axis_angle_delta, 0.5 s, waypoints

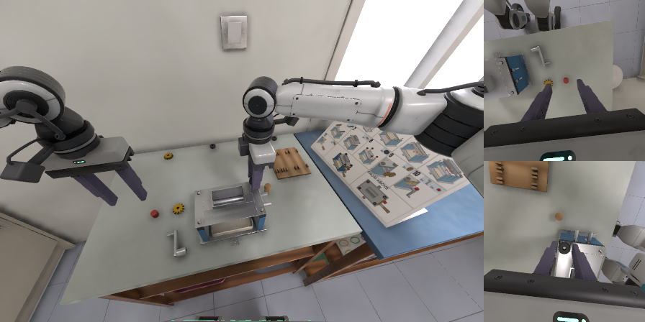R 455 -37 134, 0 0 -100, -98 -20 0, 36. L 368 288 176, 0 0 -100, -20 98 0, 60. Base. Head 0 46. Camera 151 0 530, 70 0 -72, 0 -100 0

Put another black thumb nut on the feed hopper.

right position: 0.0 0.0 2.2
base: 0.0 0.0 0.0
head: -0.1 0.0
